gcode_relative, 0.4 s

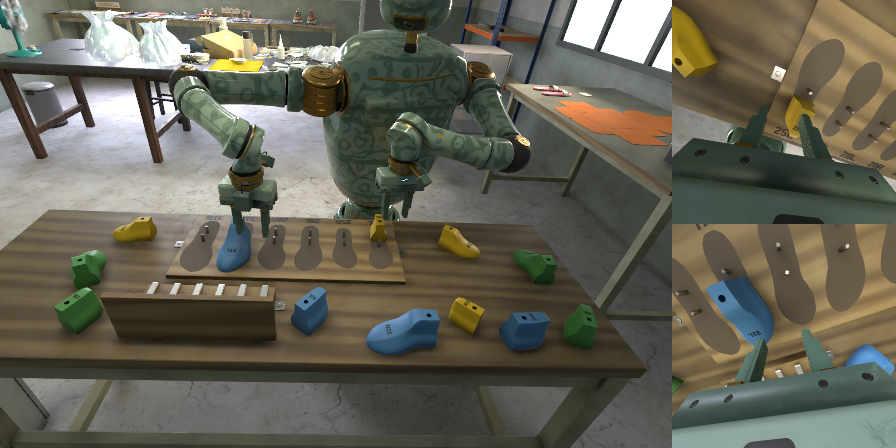R 344 -474 110, -1 0 -100, 47 88 0, 48. L 358 -119 96, 1 0 -100, -16 -99 0, 43. Base. Camera 1017 -551 590, -76 31 -57, 35 93 5

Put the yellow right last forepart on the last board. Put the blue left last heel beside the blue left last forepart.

T1 G91 G1 X109.4 Y32.4 Z-1.8 A-0.2 B-0.2 C-17.0 S48.4
T2 G91 G1 X30.4 Y78.7 Z-0.6 A0.2 B0.0 C22.5 S43.0
